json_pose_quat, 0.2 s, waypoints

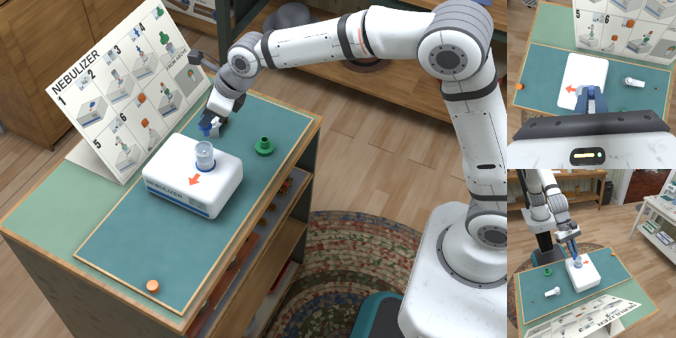R 692 21 228, 46 9 -88, 21 -98 1, 10. Camera 242 732 1105, 26 -56 -79, -91 -41 -1
{"arm": {"position": [0.692, 0.021, 0.228], "rotation": [0.022, -0.964, -0.105, -0.242], "gripper": 0.010}}

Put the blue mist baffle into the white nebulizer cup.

{"arm": {"position": [0.688, 0.045, 0.218], "rotation": [0.027, -0.962, -0.122, -0.241], "gripper": 0.000}}
